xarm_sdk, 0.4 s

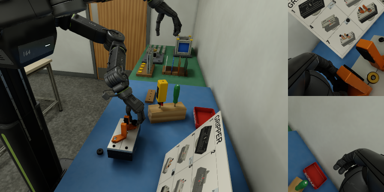R 623 142 441, 2 -1 -100, 96 29 1, 58, tips 12 4 105, 18 74 106, 3 75 106, -11 75 102, -23 77 91. L 529 -49 111, 0 0 -100, -95 31 0, 19, tips 13 -24 104, 20 -55 105, 6 -55 105, -8 -34 51, -18 -33 46. Base. Camera 646 -591 570, -13 85 -51, 99 16 3
right.set_servo_cartesian([623.4, 141.7, 440.6, 179.3, 0.7, 106.8])
right.set_gripper_position(614)
right.move_thumb(12.4, 3.8, 104.6)
right.move_index(17.9, 74.5, 105.8)
right.move_middle(3.3, 74.8, 105.6)
right.move_ring(-11.1, 75.2, 101.7)
right.move_little(-23.3, 76.7, 91.1)
left.set_servo_cartesian([528.5, -48.7, 110.6, 180.0, -0.3, -107.9])
left.set_gripper_position(199)
left.move_thumb(13.4, -23.6, 104.2)
left.move_index(20.2, -55.2, 105.3)
left.move_middle(5.6, -55.0, 104.8)
left.move_ring(-8.1, -33.6, 50.8)
left.move_little(-17.5, -33.2, 45.5)
base.move(0.0, 0.0, 0.0)

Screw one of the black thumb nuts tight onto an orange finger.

right.set_servo_cartesian([623.6, 142.5, 440.4, 179.3, 0.7, 106.8])
right.set_gripper_position(617)
right.move_thumb(12.4, 3.9, 104.6)
right.move_index(17.9, 74.6, 105.8)
right.move_middle(3.3, 74.6, 105.5)
right.move_ring(-11.0, 75.0, 101.7)
right.move_little(-23.0, 76.0, 91.2)
left.set_servo_cartesian([528.8, -47.8, 110.6, 179.9, -0.1, -139.5])
left.set_gripper_position(32)
left.move_thumb(16.6, -54.4, 89.9)
left.move_index(17.3, -38.1, 99.3)
left.move_middle(4.4, -40.8, 98.3)
left.move_ring(-8.1, -34.1, 48.2)
left.move_little(-17.4, -33.1, 43.9)
base.move(-0.1, 0.0, 0.0)
